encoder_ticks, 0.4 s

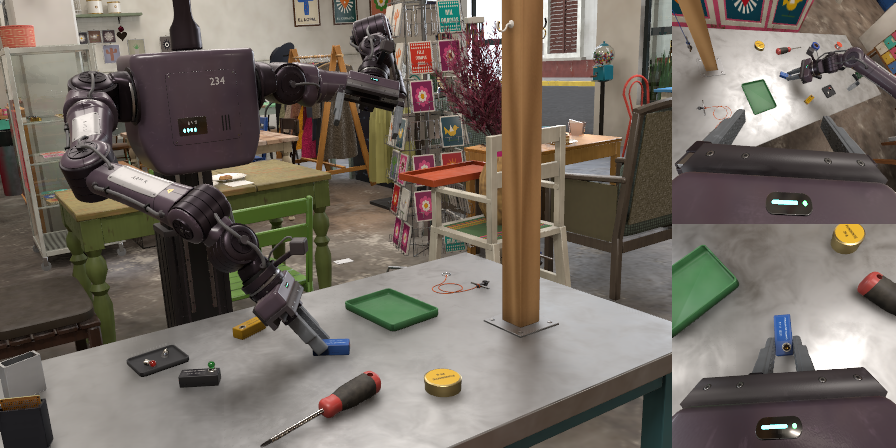R joints 66 17 -72 45 -50 -1 -130, 700 -37 881, 34 51 -79, 83 -56 0, 25. L joints -2 81 33 133 -69 14 -61, 447 232 1188, 54 -51 -66, -44 -85 29, 110. Torso joints 771. Camera 1601 -486 1337, -85 47 -25, 49 87 -7
2800,2236,1232,2561,1482,2042,568,25,2024,2971,2425,3566,1259,2202,1356,110,771

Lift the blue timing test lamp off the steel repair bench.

2804,2242,1235,2575,1475,2037,576,0,2024,2972,2425,3565,1259,2203,1356,70,771
